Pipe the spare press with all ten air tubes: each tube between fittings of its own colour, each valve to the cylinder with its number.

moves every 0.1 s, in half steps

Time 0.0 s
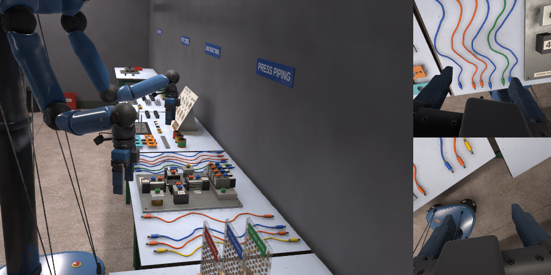C517 R441632534500600500487500401094e376589578 L460632741500600500487500401094e386596722

R500500500500500500460 L500500500500500500460
R503508516500498502460 L504502502502506498460
R508522540498494504460 L512506505504516494460
R511536569496490506500 L520512507506528490460
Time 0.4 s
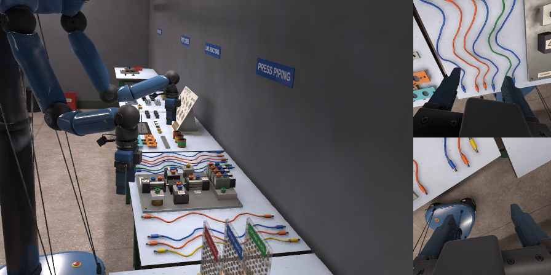C517 R443635540498600499490499400084e376590580 L462633742503600502479503402062e386596722

R512546591494488508460 L528516509511538486460
R512548601494486510460 L530518509513542485469
R508548604494486510462 L530518509513542485500
R503544606494484510500 L530516511517542487500
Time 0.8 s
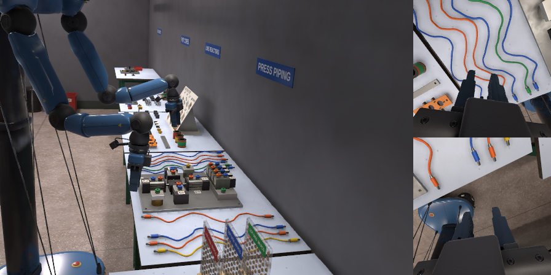C517 R445646563491599493501493400026e375593591 L469637744515598508450515415024e384597721

R499540606495482512500 L532514511519542487500
R497536608497482514500 L532514509519542487500
R493532610497482514500 L530516509520542489500
R491528612497482514500 L528514509522542491500
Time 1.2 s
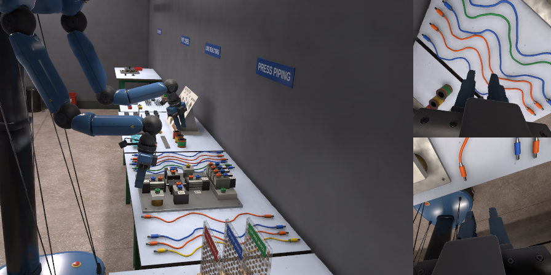C517 R445654587482598488516491402024e376594601 L476641746528595516428532439024e382597720

R489526612497482516500 L528514509522542491500
R487522612497482516500 L528514509524542491500
R483520611497482514500 L528514509526542491500
R481516611497482514500 L528512507526542491500
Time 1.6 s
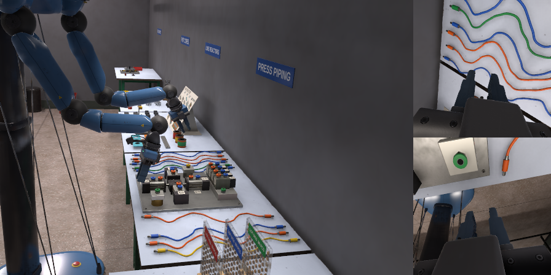C517 R442659612472594482531491405024e379593611 L482644748541589522415546472024e380598719

R477514611499482514500 L526512507528542493500
R475512611499482514500 L526512507530542495500
R469510611499482514500 L526512507532542495500
R467502609499484512500 L526510509534540495500
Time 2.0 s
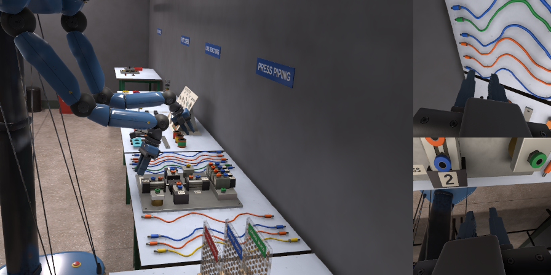C517 R436662637465591476545494411024e384588623 L488647749552581527415551512024e379599719

R463496609497484512500 L526510509536540496500
R457490606497486512500 L524510509538540498500
R453484606499488512500 L524508509540540498500
R450478602499488512500 L524506509540540498500
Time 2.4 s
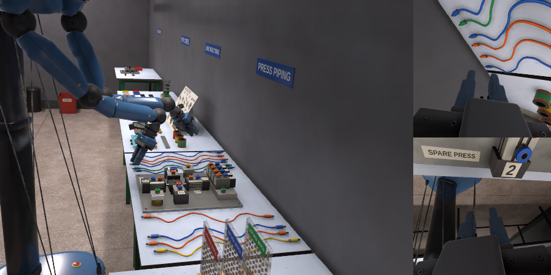C517 R427659661460587470555497416024e386582637 L494649751563571532426543552024e378599718

R446472598497488512500 L522508507542538500500
R450474582497490512500 L518506507536532502500
R459478560500492510500 L514504503528524501500
R474486535 L508502502518514501500
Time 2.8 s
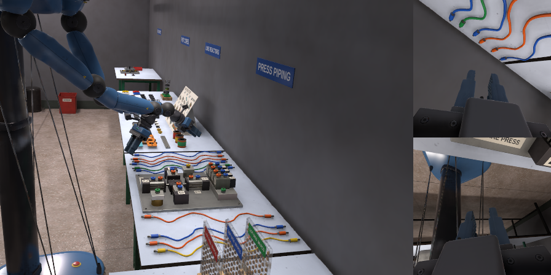C517 R417654678456583466561500421024e387574649 L497651753570563534440526575024e379599719

R491494512500498502500
hold
hold
hold
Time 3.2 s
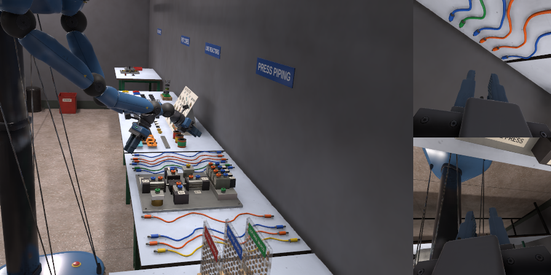C517 R417654678456583466562500421024e387573651 L498650752570562534441525576024e379599719

hold
hold
hold
L498498500
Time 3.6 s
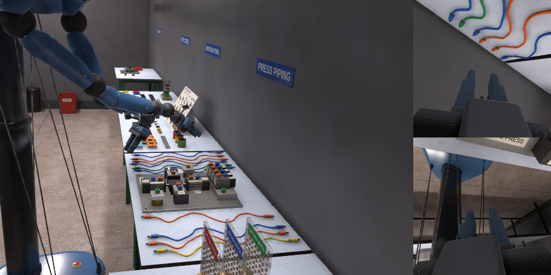C517 R417654678456583466561500421024e387573651 L498651753570562534441525576024e379599719

hold
hold
L500500500
B501499499
B503497498
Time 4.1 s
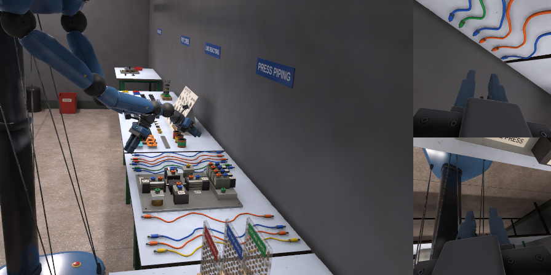C517 R417654678456583466561500421024e387573651 L498651752570562534441526576024e379599718

B507495496
B510492493
B513489490
R502500496 B516486489
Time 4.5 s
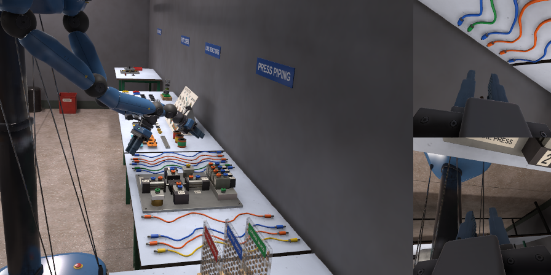C517 R420654672455583466560500420024e390573645 L503651745571562532442526578024e384599713

B520484487
B522482485
B524480483
B526478482
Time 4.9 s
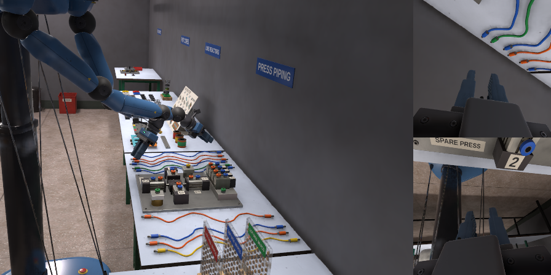C517 R429654658454583469556500417024e398573633 L515651727573562529446526580024e394599701

B528477480
B530475479
B532473478
B533472477
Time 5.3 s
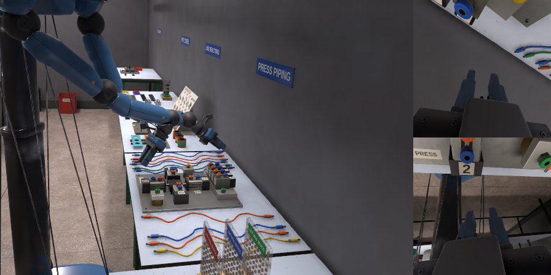C517 R440654639452583472551500414024e407573615 L531651702574562524451526583024e409599683

B533472476
B534471476
B535471476
B535471476
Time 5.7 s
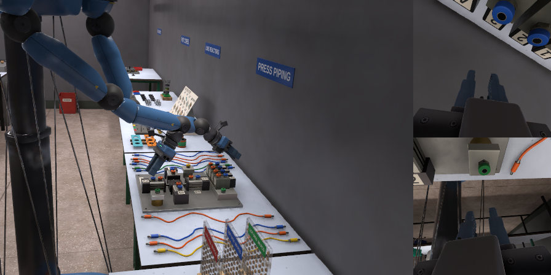C517 R452654615450583475544500410024e417573594 L546651671576562519457525587024e423599662

B535471476
B534471476
B533472476
B532473477
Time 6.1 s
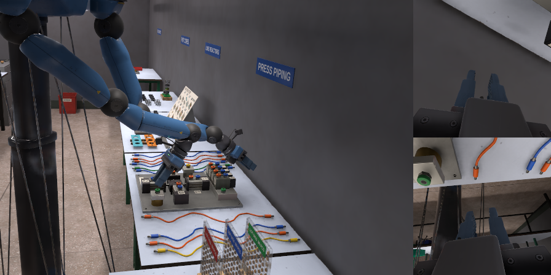C517 R461654590448583479537500407024e425573572 L560651639577562513464525590024e436599639

B531474479
B529476480
B527478481
B524479483
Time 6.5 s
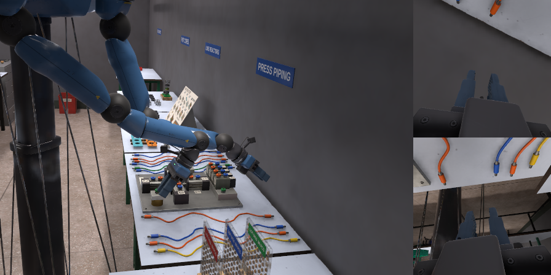C517 R468654568447583483531500405024e430573553 L569651611578562508470525592024e446599620

B522481485
B520484486
B517486488
B514488490
